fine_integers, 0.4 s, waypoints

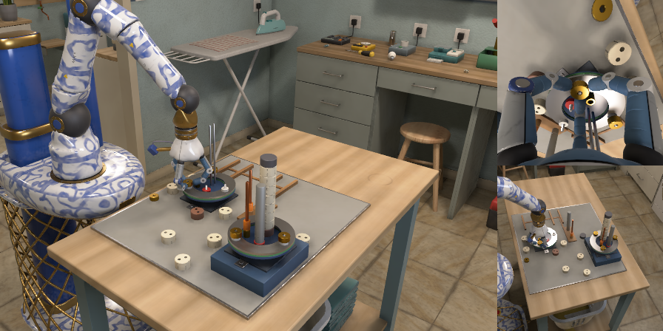R 395 121 891, -1 -1 -100, -32 95 0, 27, tips 0 -21 132, 18 11 132, -18 10 132. Base. Camera 1227 -717 1538, -53 72 -45, 80 60 1
39453,12117,89094,5052,-30882,80,2660,0,-2136,13196,1847,1099,13200,-1839,1024,13169,0,0,0

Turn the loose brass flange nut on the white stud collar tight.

39463,12120,89093,5016,-30891,80,609,0,-1230,12892,770,419,12690,-745,452,12670,-1,-10,0
